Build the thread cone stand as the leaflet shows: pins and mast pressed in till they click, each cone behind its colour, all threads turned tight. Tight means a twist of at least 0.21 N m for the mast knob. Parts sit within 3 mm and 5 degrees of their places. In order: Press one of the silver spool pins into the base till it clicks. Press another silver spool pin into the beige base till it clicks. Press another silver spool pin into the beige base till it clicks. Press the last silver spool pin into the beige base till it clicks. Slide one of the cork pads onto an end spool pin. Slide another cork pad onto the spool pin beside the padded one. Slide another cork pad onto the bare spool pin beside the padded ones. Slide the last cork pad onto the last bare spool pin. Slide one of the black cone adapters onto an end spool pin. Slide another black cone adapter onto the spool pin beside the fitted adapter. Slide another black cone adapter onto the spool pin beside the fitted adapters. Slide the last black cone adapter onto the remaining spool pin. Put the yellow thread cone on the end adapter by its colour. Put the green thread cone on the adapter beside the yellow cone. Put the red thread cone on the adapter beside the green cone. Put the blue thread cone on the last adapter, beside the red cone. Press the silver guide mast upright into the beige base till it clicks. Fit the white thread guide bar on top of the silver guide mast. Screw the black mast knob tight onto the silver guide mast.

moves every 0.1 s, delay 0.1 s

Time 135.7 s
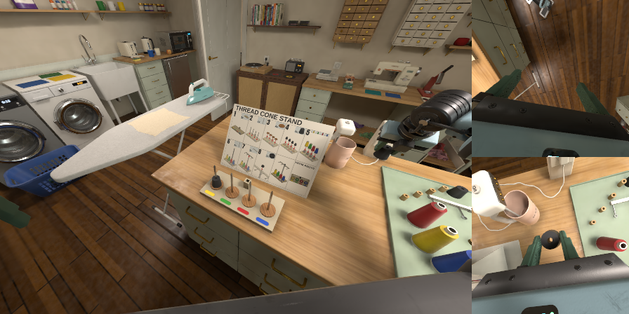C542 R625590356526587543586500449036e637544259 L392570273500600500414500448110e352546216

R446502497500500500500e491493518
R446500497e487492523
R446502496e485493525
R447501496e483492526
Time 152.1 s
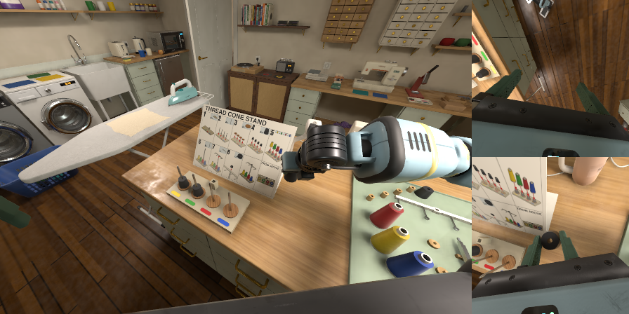C542 R541599339504587550600499494036e613551292 L392570273500600500414499448110e352546216

R446497501500512500500e439499532
R446498499501511500500e438500526
R446497498501511500500e438500520
R447499497500511500500e437494514
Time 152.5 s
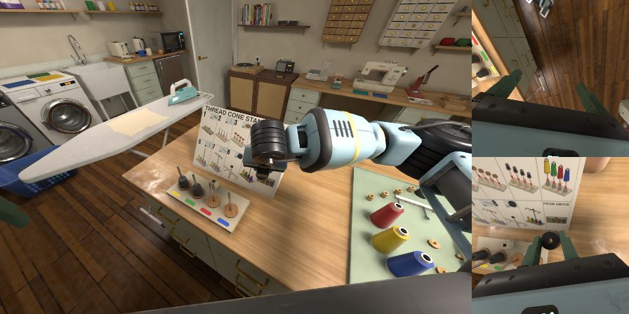C542 R517597340512587549597500476036e587550307 L392570273500600500414500448110e352546216

R446498496500511500500e436484508
R447498495501511500500e436479502
R449499494500510500500e440487497
R453499494500509501500e445491493
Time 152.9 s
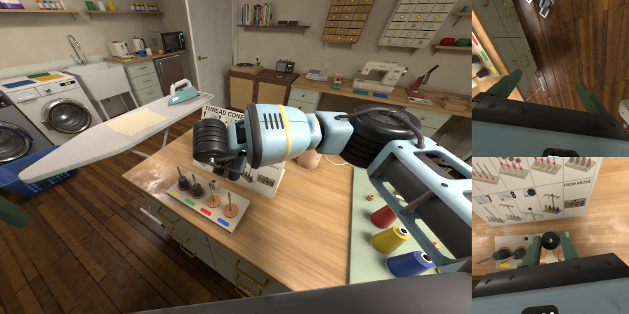C542 R493597339521586546591499459036e558545311 L392570273500600500414499448110e352546216

R465505496500507501500e458493492
R478508498501505500500e473498494
R490505499e488501497
hold
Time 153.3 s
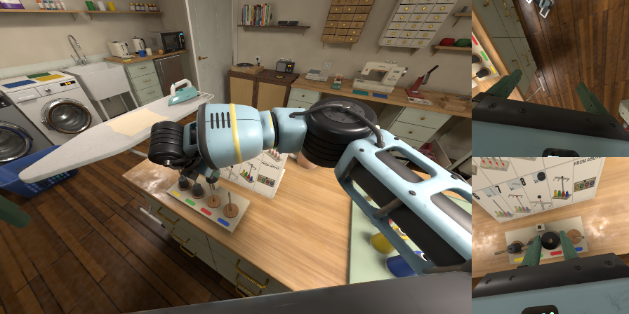C542 R477598337526586543586500449036e539542308 L392570273500600500414500448110e352546216

hold
hold
hold
hold
hold
